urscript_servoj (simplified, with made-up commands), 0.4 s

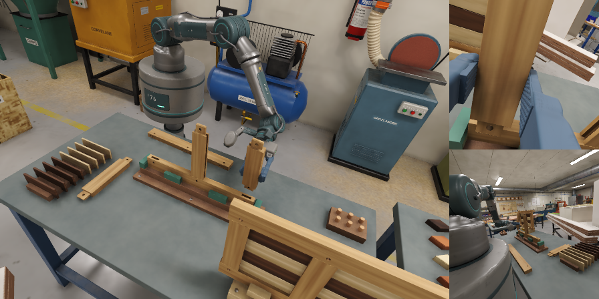R joints -68 70 71 -97 70 -40, 522 595 958, 98 -8 -20, -7 -100 2, 49. Torso joints 255. Base. Camera 1137 716 1535, -74 -24 -63, -39 92 10
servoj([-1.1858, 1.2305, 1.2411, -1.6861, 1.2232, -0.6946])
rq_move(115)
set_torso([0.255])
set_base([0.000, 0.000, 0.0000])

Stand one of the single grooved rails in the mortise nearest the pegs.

servoj([-1.1720, 1.3214, 1.2058, -1.8671, 1.3644, -0.5813])
rq_move(141)
set_base([0.000, 0.000, -0.0002])
